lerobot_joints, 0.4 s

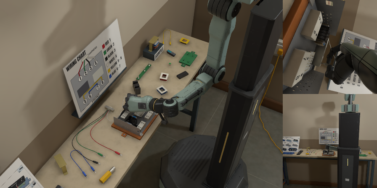R joints -83 -8 105 -73 -81 8, 359 307 85, 76 -51 -40, 58 81 7, 0, tips 23 44 129, 33 64 133, 9 55 74, -14 52 66. Torso joints 725. Base. Camera -427 1306 1472, 40 -56 -73, -81 -59 0
{"j1.pos": -83.0, "j2.pos": -8.4, "j3.pos": 105.3, "j4.pos": -72.6, "j5.pos": -80.7, "j6.pos": 8.1, "grip.pos": 0, "thumb_x.pos": 23.1, "thumb_y.pos": 43.6, "thumb_z.pos": 128.8, "index_x.pos": 32.6, "index_y.pos": 64.3, "index_z.pos": 132.5, "middle_x.pos": 8.6, "middle_y.pos": 54.6, "middle_z.pos": 74.3, "ring_x.pos": -13.5, "ring_y.pos": 52.2, "ring_z.pos": 65.7, "t1.pos": 725.3, "forward.pos": 0.0, "left.pos": 0.0, "turn_left.pos": 0.0}

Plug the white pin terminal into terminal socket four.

{"j1.pos": -82.8, "j2.pos": -8.3, "j3.pos": 104.4, "j4.pos": -72.5, "j5.pos": -80.4, "j6.pos": 8.6, "grip.pos": 0, "thumb_x.pos": 24.7, "thumb_y.pos": 60.2, "thumb_z.pos": 120.8, "index_x.pos": 28.2, "index_y.pos": 50.0, "index_z.pos": 123.0, "middle_x.pos": 8.6, "middle_y.pos": 54.6, "middle_z.pos": 75.5, "ring_x.pos": -13.5, "ring_y.pos": 52.2, "ring_z.pos": 66.9, "t1.pos": 725.2, "forward.pos": 0.2, "left.pos": 0.0, "turn_left.pos": 0.0}
